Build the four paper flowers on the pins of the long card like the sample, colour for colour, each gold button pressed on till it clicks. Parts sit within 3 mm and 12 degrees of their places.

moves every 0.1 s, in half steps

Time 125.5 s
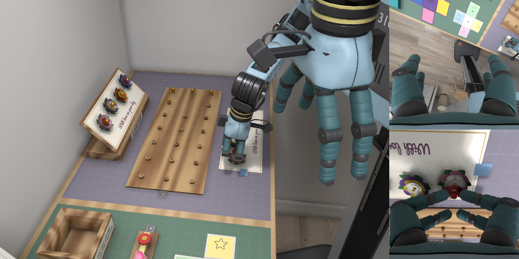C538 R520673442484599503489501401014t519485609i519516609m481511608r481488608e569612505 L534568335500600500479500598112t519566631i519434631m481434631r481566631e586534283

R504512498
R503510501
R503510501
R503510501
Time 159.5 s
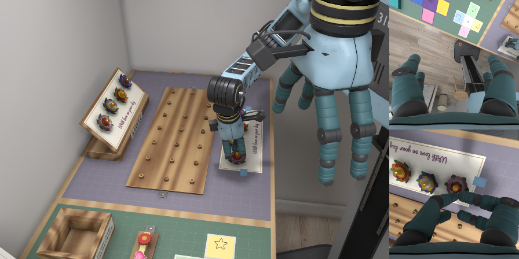C538 R523666440517596523508522403000t501500632i519513606m481513605r481488606e552616495 L534568335500600500479500598112t519566631i519434631m481434631r481566631e586534283

R510506493540498472500e386464457
R510506498539500475500e386454457
R506504500536500478500e401454457
R505506502528502484500e428462463
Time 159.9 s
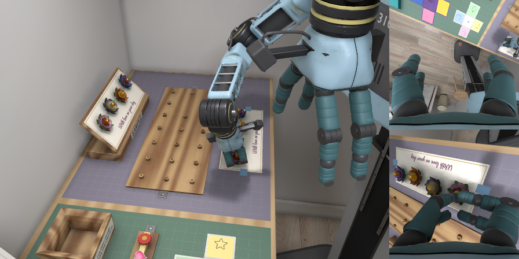C538 R524667439529585544513542410000t501500633i519513606m481513605r481488606e534610488 L534568334500600500479500598112t519566631i519434631m481434631r481566631e586534282

R503510501
R503512501507500495500e477486486
R503514501
R503516501
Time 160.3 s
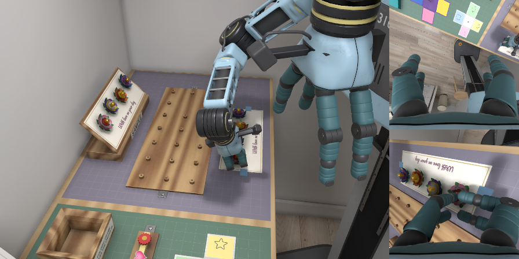C538 R525669440532582548514546412000t501500633i519513606m481513605r481488606e529607485 L534568334500600500479500598112t519566631i519434631m481434631r481566631e586534282

R503516501
R504518500
R504522500t500502499
R505524502t500504499
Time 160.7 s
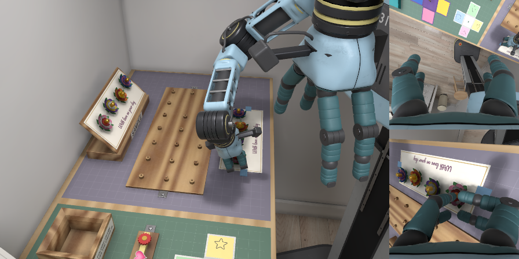C538 R525670439532581548514546412001t501496634i519513606m481513605r481488606e528607484 L534568334500600500479500598112t519566631i519434631m481434631r481566631e586534282

R504524505t500505498
R505524507
R505524507t500508497
Rt500508497
hold
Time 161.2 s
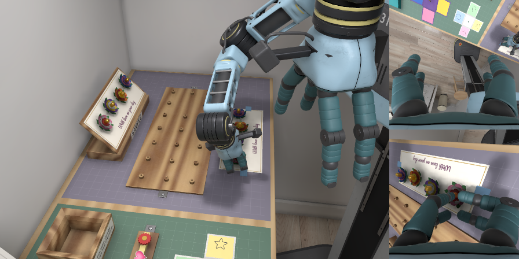C538 R525670438532581549514547413003t501494634i519513606m481513605r481488606e528607483 L534568334500600500479500598112t519566631i519434631m481434631r481566631e585534283

hold
R502510510t500510497
R500500511
R500488511t500511496
R502482510t500512495e494484516
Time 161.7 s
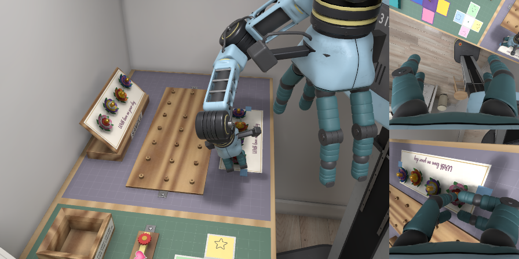C538 R524670439532581548514546412000t501499633i519513606m481513605r481488606e528607484 L534568334500600500479500598112t519566631i519434631m481434631r481566631e585534283

R504480520t500510496e490474524
R505482537t500503499e496470536
R504488566t500495502
R503496590t500493503
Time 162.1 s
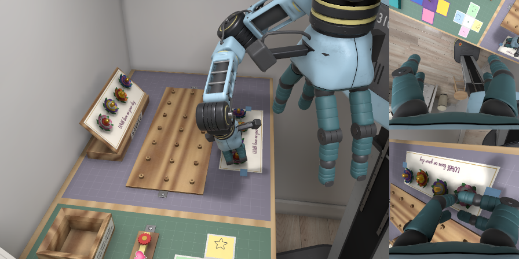C538 R525667444532582548514545412000t501506630i519513606m481513605r481488606e528603489 L534568334500600500479500598112t519566631i519434631m481434631r481566631e586534282

R503500590
R503504573t500497501
R502508545
R500512522
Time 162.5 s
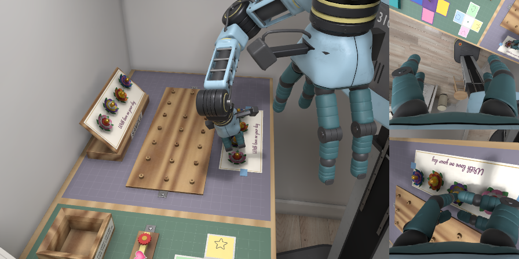C538 R525667457532582547514545412000t501501632i519513606m481513605r481488606e531598499 L534568335500600500479500598112t519566631i519434631m481434631r481566631e586534282

R501516508
R503516501
R504516500
R504518498
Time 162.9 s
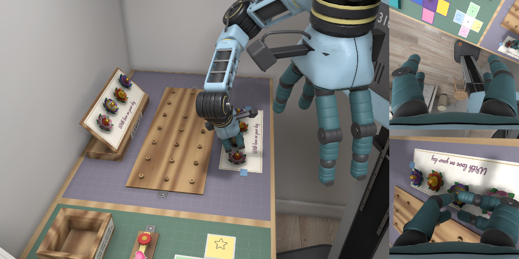C538 R525669458532582548514546412000t501499632i519513606m481513605r481488606e532599499 L534568334500600500479500598112t519566631i519434631m481434631r481566631e586534282

R504520500
R504524500
R505524502
R505526502t500503499
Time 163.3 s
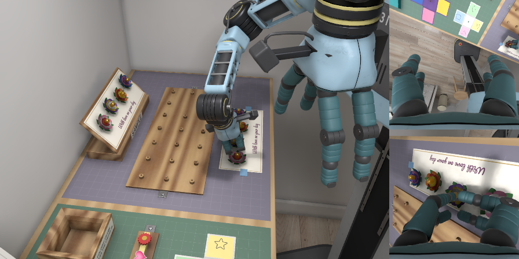C538 R525670457532581548514546412001t501496633i519513606m481513605r481488606e531599498 L534568334500600500479500598112t519566631i519434631m481434631r481566631e586534282

Rt500507498
hold
R504522509t500510497
Rt500511497
